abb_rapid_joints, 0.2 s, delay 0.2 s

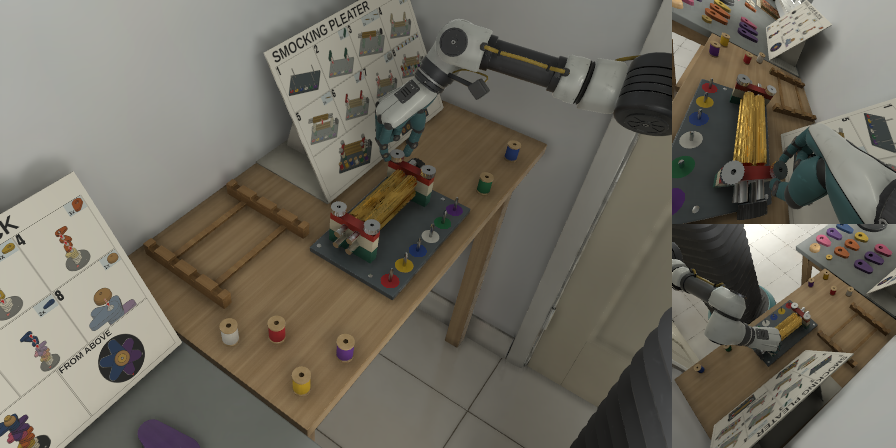R joints 26 39 65 62 -70 -49, 508 -479 97, 0 0 -100, 87 50 0, 15, tips 16 26 124, 15 66 126, 7 45 69, -10 42 62, -22 40 55. Torso joints 408. Base. Camera 536 402 789, 6 -70 -71, -99 -12 3
MoveAbsJ [25.5,39.1,65.3,62.1,-69.7,-49.1], vmax, fine, tool0;
g_MoveTo 14.8;
Set_thumb [15.7,25.6,124.3];
Set_index [15.2,65.6,125.6];
Set_middle [6.8,45.1,69.3];
Set_ring [-9.8,42.1,61.6];
Set_little [-21.6,40.4,55.5];
Set_torso [407.7];
Set_base [0.0,0.0,0.0];

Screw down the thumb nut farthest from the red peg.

MoveAbsJ [25.6,39.1,65.3,62.0,-69.7,-49.1], vmax, fine, tool0;
g_MoveTo 9.9;
Set_thumb [-1.6,30.1,124.3];
Set_index [31.0,61.5,125.7];
Set_middle [6.7,45.1,69.4];
Set_ring [-9.9,42.1,61.8];
Set_little [-20.9,40.5,54.7];
Set_base [-0.2,0.1,0.0];
